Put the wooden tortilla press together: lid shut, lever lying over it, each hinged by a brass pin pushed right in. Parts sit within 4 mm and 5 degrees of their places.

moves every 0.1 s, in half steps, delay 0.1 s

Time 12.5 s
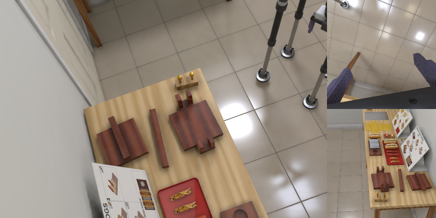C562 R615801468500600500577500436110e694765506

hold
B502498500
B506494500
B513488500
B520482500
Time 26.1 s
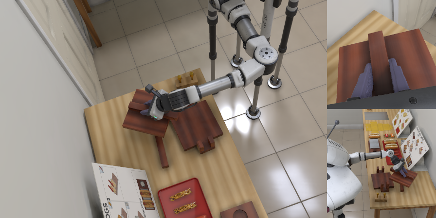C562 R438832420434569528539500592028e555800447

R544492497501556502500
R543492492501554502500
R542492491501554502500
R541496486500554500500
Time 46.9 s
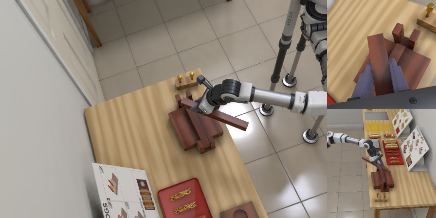C562 R484828421444579526558515580028e605792393

R475530551497562502500
R482534541497560502500
R492534530497556502500
R495528518498544501500
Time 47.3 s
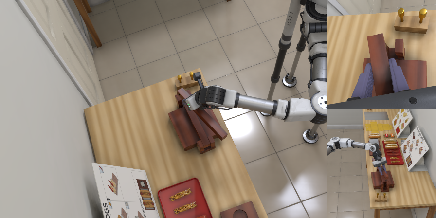C562 R480834429456579544583517553028e593801394

R498520508498528501500
R501508504498514501500
hold
hold
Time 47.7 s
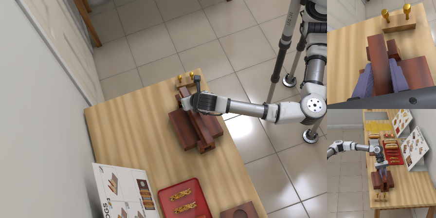C562 R480837431464579551591518537028e590804395

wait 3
R499500498
hold
R499502498
hold
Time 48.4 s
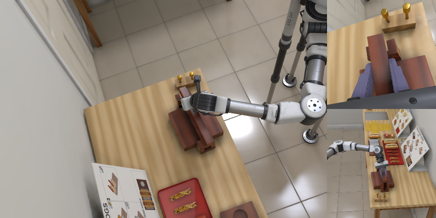C562 R479838431464579550591518537028e590804395

R500500500
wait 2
R499502498
R499506498497502499500
R496510498
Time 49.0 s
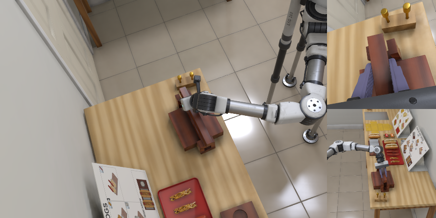C562 R479838431464579550591518537028e589804395

R497510499
R499512498
R500510500
R502508499
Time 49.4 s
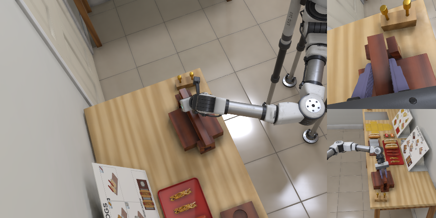C562 R479840431465579550591518536028e589805395

R504506502499500498500
R504506502503500493500
R503504501504500488500
R500504500506502484500
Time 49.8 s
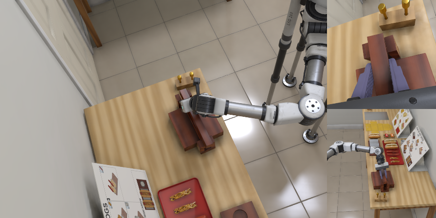C562 R479842431468580551592514537028e588805396

R500506500504502485500
R499510498505500487500
R499512498502500489500
R497512499502500492500
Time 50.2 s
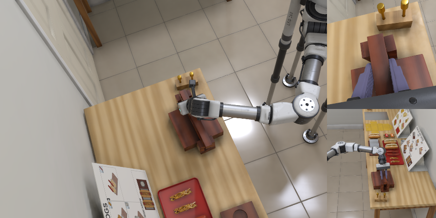C562 R479844431476580554593503537028e583805397

R497510499502500492500
R499510498
R499510498
R500512500
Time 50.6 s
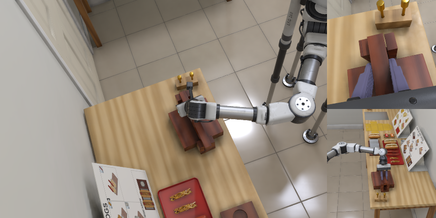C562 R479846431478580555593500537028e581805398

R500510500
R500510500
R500508500
R500506500
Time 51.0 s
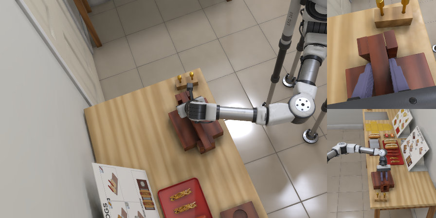C562 R479848431478581555593500537028e581806398

R500504500
R500504500
hold
hold
R500500500500500500500
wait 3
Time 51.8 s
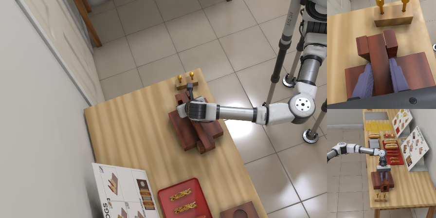C562 R479848431478581554593500537028e581806398

R500500500500500500515
hold
hold
hold
hold
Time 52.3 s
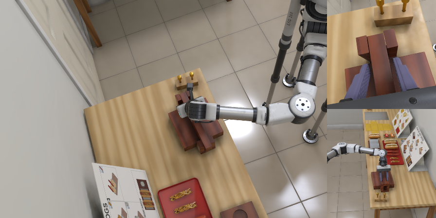C562 R479848431478581554593500537043e582806398

hold
R500492500
R502482499503500501500
R503466501503498501500
R505456507499494498500
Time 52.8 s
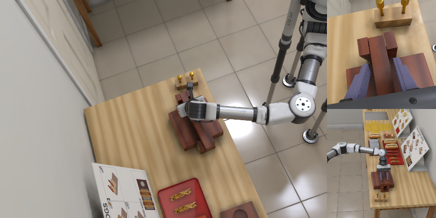C562 R479845431478580555593500537043e582805398

R507456522496486498500
R510468539495478496500
R513482554498472497500
R512490564499470498500
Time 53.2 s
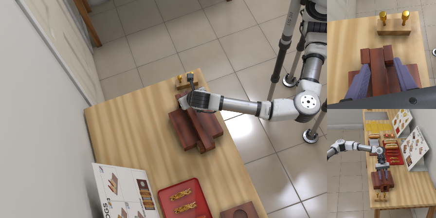C562 R481838439471582549586499552043e585799396

R513492569502468503500
R513492571506468508500
R511494570508468512500
R509498569509470513500
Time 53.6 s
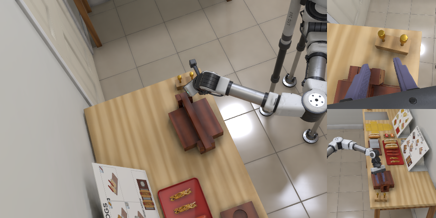C562 R483836453456579543572502569043e592796395

R509498569513472515500
R508502568517474518500
R505512557517480515500
R498522547512486511500
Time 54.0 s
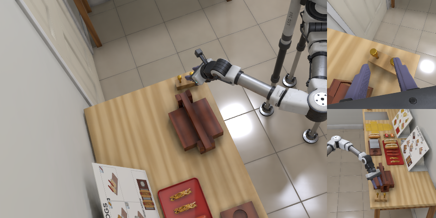C562 R484837465442570542561502579043e595795394

R494528531507492507500
R495526518505496504500
R497516507
hold
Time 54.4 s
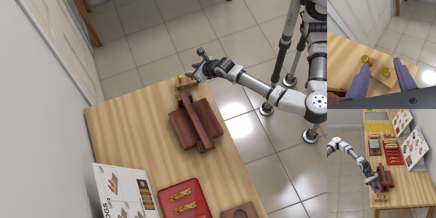C562 R483842469439566543558501582043e594799394

hold
hold
R500506500499500498500
R501514502
R501524504497500499500
